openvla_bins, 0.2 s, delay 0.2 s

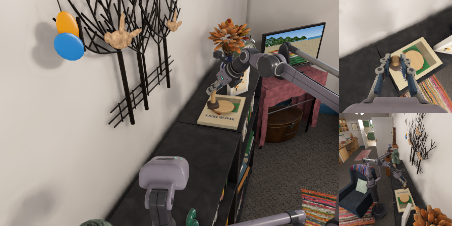R 179 -97 1003, -34 37 87, 79 -39 47, 26. Camera 639, -10 -83 -54

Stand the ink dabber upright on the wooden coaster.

144 122 147 130 137 133 30
